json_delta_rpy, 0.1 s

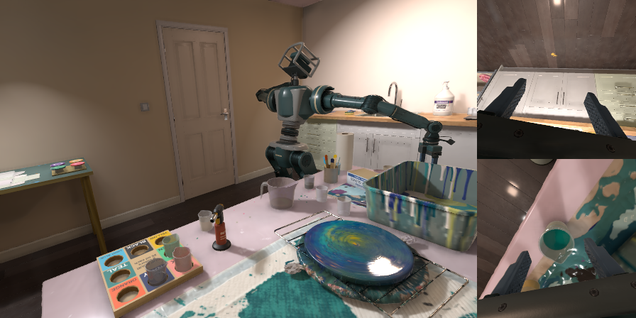R 165 -766 96, 0 0 -100, -65 -76 0, 79. L 408 246 389, 49 -13 -86, 26 97 0, 87. Base. Camera -1318 -1215 539, 54 80 -26, 81 -58 -7

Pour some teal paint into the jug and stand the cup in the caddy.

{"right": {"position": {"x": -0.6, "y": 1.4, "z": -9.5}, "grip": 0.68}}
